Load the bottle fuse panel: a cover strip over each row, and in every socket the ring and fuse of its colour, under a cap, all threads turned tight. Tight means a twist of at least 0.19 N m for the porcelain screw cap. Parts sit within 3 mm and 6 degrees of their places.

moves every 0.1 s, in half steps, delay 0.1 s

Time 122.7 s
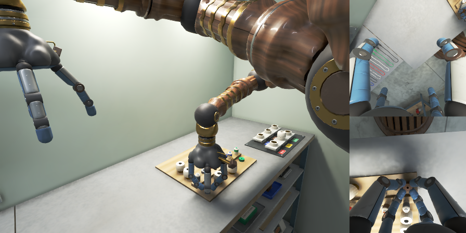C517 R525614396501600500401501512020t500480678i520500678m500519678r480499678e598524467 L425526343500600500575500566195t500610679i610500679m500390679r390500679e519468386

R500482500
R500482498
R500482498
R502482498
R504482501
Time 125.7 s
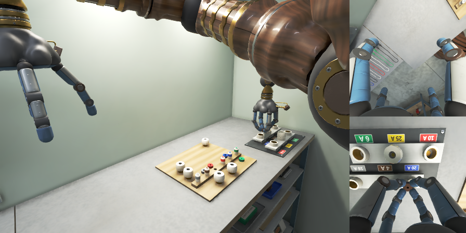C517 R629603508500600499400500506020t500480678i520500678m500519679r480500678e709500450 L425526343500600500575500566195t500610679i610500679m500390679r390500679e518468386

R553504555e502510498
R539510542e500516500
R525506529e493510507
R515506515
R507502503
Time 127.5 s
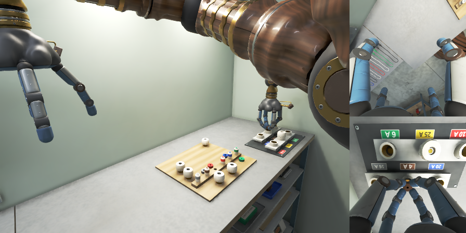C517 R639605519501600500400501506020t500479678i520500678m500519678r480500678e710502450 L425526343500600500575500566195t500610679i610500679m500390679r390500679e518468386

R500506498
R500504498
R501502496
hold
hold
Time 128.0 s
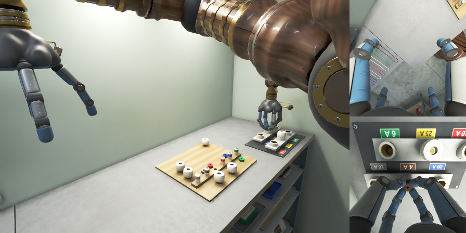C517 R639607519501600500400501506020t500479678i520500678m500519678r480500678e710503450 L425526343500600500575500566195t500610679i610500679m500390679r390500679e518468386

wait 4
Rt500505497i492499496m500492496r507500496
Rt500499500i499500500m500499500r501500500
Ri501500500m500501500r499500500
Rt500499500i501500500m500502500r499500500
Rt500498499i502500499m500502499r498500499
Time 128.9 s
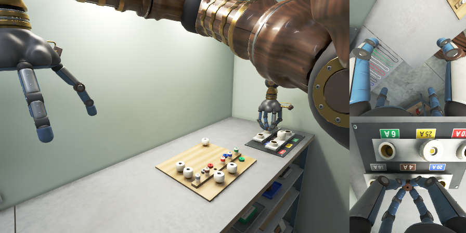C517 R639607519501600500400501506024t500477679i522500679m500521679r479499679e710503450 L425526343500600500575500566195t500610679i610500679m500390679r390500679e518468386

Ri502500499m500502499r497500499
Rt500496500i505500500m500505500r495501500
Rm500505501r495501501
Rm500504501
Rt500499501
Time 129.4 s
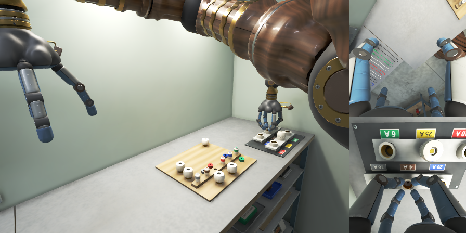C517 R639607519501600500400501506035t500473679i527500679m500527679r473500679e710503450 L425526343500600500575500566195t500610679i610500679m500390679r390500679e518468386

hold
Rm500501500
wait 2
R497488493500498502500i499500500m500499500
R492478490
R478470477
R460468462500498500500e491478506
R442478444e481480515
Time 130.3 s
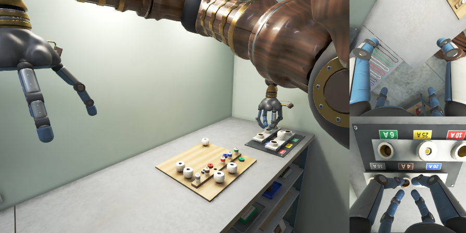C517 R636603516500600500400500505034t500473679i527500679m500527679r473500679e710500450 L426526343500600500575500566195t500610679i610500679m500390679r390500679e518468386

R426490431500496498500e476494520
R415498421500496500500e473500521
R411500414500496500500e462500527
R407496411500494500500e457502531
R405496411e446506536
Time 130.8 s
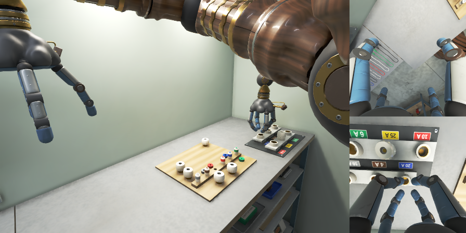C517 R614601496501600501400501501034t500473679i527500679m500526679r473500679e702498456 L425526343500600500575500566195t500610679i610500679m500390679r390500679e518469386

R405498411498496502500e442508538
R408500409498494502500e431514540
R407498411e425512541
R407496413500496502500e415512541
R407500411498494500500e411522540
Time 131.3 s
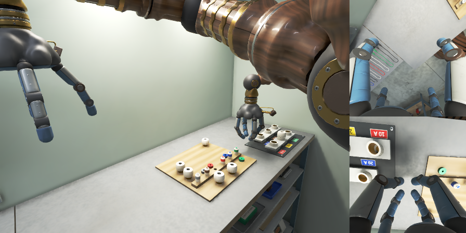C517 R587601472501600501400501497034t500473679i527500679m500526679r473500679e684499466 L425526343500600500575500566195t500610679i610500679m500390679r390500679e519468386

R407500411e401520538
R405498411500496502500e398518533
R407498411500494502500e389520528
R408500409e386524523
R407496411500496502500e377520515
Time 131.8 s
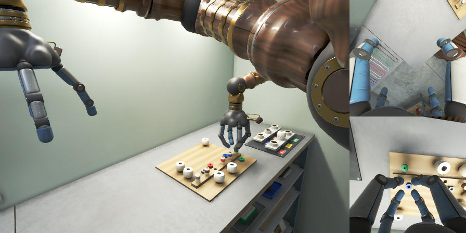C517 R561601448501600500400501493034t500473679i527500679m500526679r473500679e654504475 L425526343500600500575500566195t500610679i610500679m500390679r390500679e519469386

R407496413500494500500e378516509
R410498416500494500500e376522501
R419500423500496502500e389522493
R431500434500496502500e406514490
R447498447500496502500e423510487
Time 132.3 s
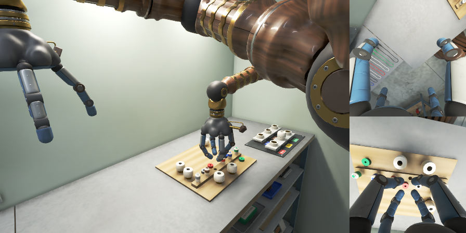C517 R537601426501600500401501489034t500473679i527500679m500526679r473500679e622508475 L425526343500600500575500566195t500610679i610500679m500390679r390500679e519468386

R459498458500496502500e443512489
R473496472
R485500483
R494498491
hold
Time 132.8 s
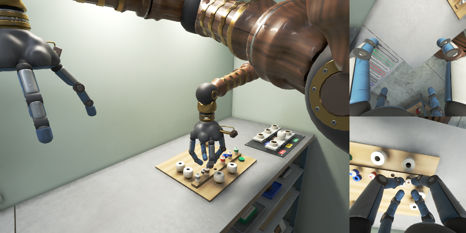C517 R528601418500600500401500486034t500473679i527500679m500526679r473500679e613509473 L425526343500600500575500566195t500610679i610500679m500390679r390500679e519468386

hold
hold
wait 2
R502500500
hold
hold
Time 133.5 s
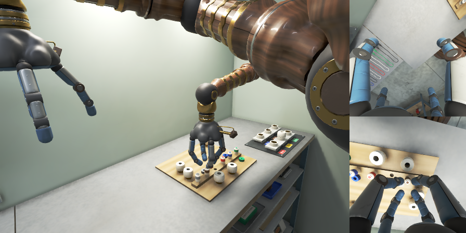C517 R528601418500600500401500486034t500473679i527500679m500526679r473500679e613509474 L425526343500600500575500566195t500610679i610500679m500390679r390500679e519468386

hold
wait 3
R502504498
R503512496
R501522496
R500528498
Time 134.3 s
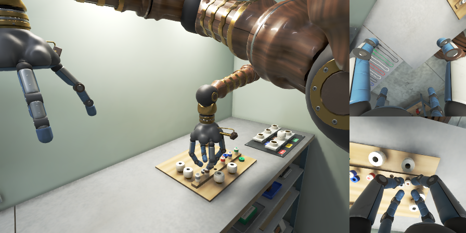C517 R528604418500600500401500486034t500473679i527500679m500526679r473500679e613511473 L425526343500600500575500566195t500610679i610500679m500390679r390500679e519468386

R500526498
R502522498
R502514498
R500506498
R500502498
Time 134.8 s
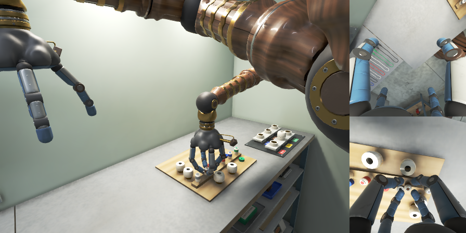C517 R528610418500600500401500486034t500473679i527500679m500526679r473500679e613515473 L425526343500600500575500566195t500610679i610500679m500390679r390500679e519468386

hold
Rt500503499i498500500m500498500r502500500
Rt500509499i492500500m500492500r508500500
Rt500512500i489500500m500489500r512500500
Rt500508500i492500500m500492500r509500500
Rt500503498i494500497m500494497r506500497
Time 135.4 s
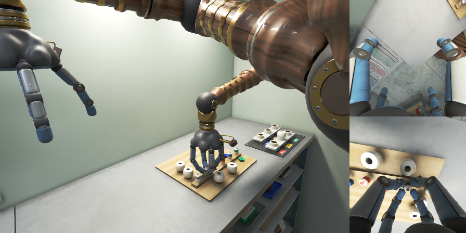C517 R528610418500600500401500486018t500482679i519500679m500519679r481500679e613515473 L425526343500600500575500566195t500610679i610500679m500390679r390500679e519468386

Rt500506495i489500493m500488493r510500493
Rt500511493i483500490m500482489r516500490
Rt500510494i484500491m500484491
Rr514500492
hold
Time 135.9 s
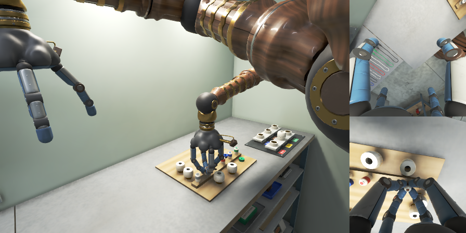C517 R528610418500600500401500486015t500483677i517500678m500518678r482500678e613515473 L425526343500600500575500566195t500610679i610500679m500390679r390500679e519468386

hold
R500490498e496492499
R502478498e496482499
R507462503
R514450511
R530448524
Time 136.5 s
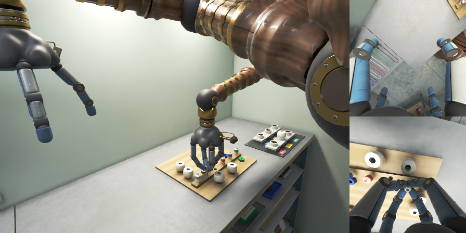C517 R529604419500600500401500487015t500483677i517500678m500518678r482500678e615510474 L425526343500600500575500566195t500610679i610500679m500390679r390500679e519468386

R545454539500502500500
R564468559500504500500e587472513 Le496504499
R578482572498504498500e606474510
R589492578498504498500e615482504
R592498581500504500500e621490495
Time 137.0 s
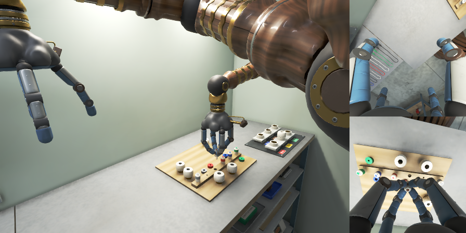C517 R545595434500600500401500489015t500483677i517500678m499518678r482500678e642503476 L425526343500600500575500566195t500610679i610500679m500390679r390500679e519467386

R592500583502504500500e620494488
R592498583500506498500m501484491r514501492e611490483
R590496582e604484477
R590502581500504498500e599492472
R590500582502506498500e592492469
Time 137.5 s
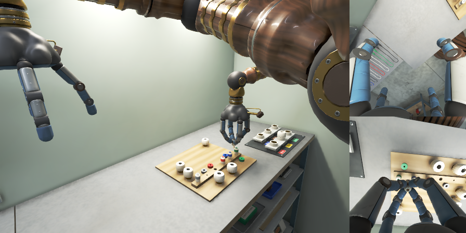C517 R571595457500600499400500493015t500483677i517500678m500518678r483500678e674500470 L426526343500600500575500566195t500610679i610500679m500390679r390500679e519468386

R592494583e584488465
R592496581500504498500e578492464
R590498582500506500500e568496464
R590498584e562494465
R590498581502504498500e553496467
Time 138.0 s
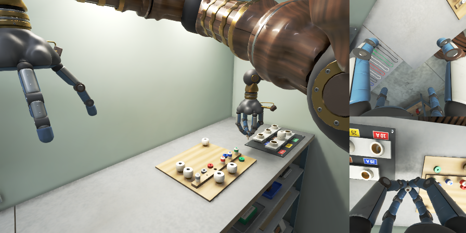C517 R597595481500600499400500498015t500483677i517500678m500518678r483500678e697497459 L425526343500600500575500566195t500610679i610500679m500390679r390500679e519468386

R590498581502506498500e549500469
R590496582e542502471
R590496581502504498500e531502477
R587498578502506498500e524506482
R576498570e517504487
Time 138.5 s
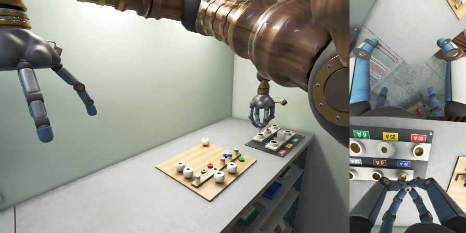C517 R622595504500600499400500502015t500483677i517500678m500518678r483500678e709497450 L425526343500600500575500566195t500610679i610500679m500390679r390500679e518468386

R566498560502504500500e510504492
R553500545500504498500
R540502534500504498500
R526506523
R516510513
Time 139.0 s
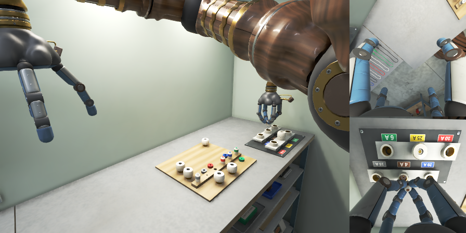C517 R638596518500600499400500505015t500483677i517500678m500518678r483500678e711499449 L425526343500600500575500566195t500610679i610500679m500390679r390500679e518468386

R507506503
hold
hold
hold
hold
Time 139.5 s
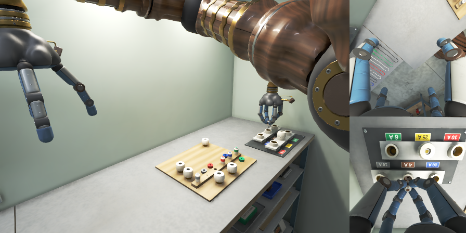C517 R639597519500600499400500505015t500483677i517500678m500518678r483500678e712500448 L425526343500600500575500566195t500610679i610500679m500390679r390500679e518468386

Rt500509495i485499491m502484490r513500493
R498496498
hold
R499496496
R499498496
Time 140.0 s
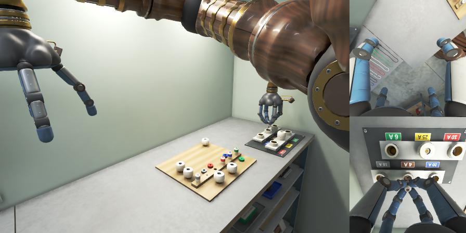C517 R639597519500600499400501505015t500483678i517499678m500517678r483500678e711500449 L425526343500600500575500566195t500610679i610500679m500390679r390500679e518468386

hold
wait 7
R500502498
R502510498
R503520496
R501526496e495514505
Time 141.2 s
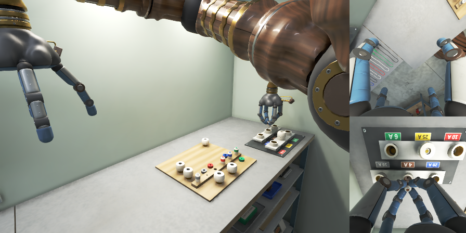C517 R639599519500600499400501505015t500483678i517499678m500517677r483500678e711502449 L425526343500600500575500566195t500610679i610500679m500390679r390500679e518468386

R498524498
R498520498
R500514498m501485491
R500504498
R501500496
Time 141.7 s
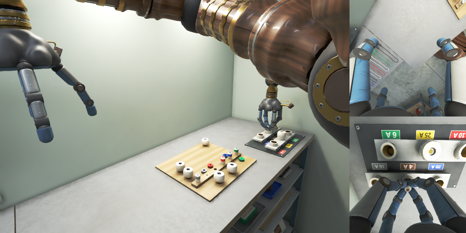C517 R639605519500600499400501505015t500483678i517499678m500517678r483500678e711504449 L425526343500600500575500566195t500610679i610500679m500390679r390500679e518468386

hold
hold
hold
R498502498
R498508498
R501508496
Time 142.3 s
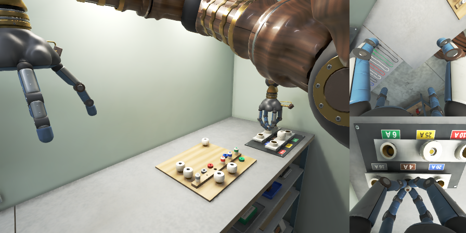C517 R639606519500600499400500505015t500483677i517499678m500517678r483500678e711505449 L425526343500600500575500566195t500610679i610500679m500390679r390500679e518468386

R501502496t500508496i488500494m501488494r510500495
Rt500503499i496500498m500496498r503500499
R498498498t500499500i501500500m500501500r499500500
Rt500499500i501500500m500501500r499500500
Rt500498499i502500499m500502499r498500499
